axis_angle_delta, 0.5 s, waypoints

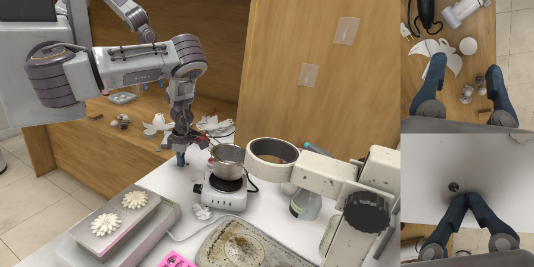R 352 -83 13, 0 0 -100, -61 -79 0, 0. L 340 179 208, 3 -21 -98, -99 -13 0, 50. Base. Camera 66 -769 530, 41 78 -47, 90 -44 5

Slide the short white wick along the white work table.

right position: 0.0 0.0 -0.3; rotation: 0.00 0.00 -1.00 55.4
left position: 0.0 0.0 0.1; rotation: 0.07 0.03 1.00 0.4
base: 0.0 0.0 0.0
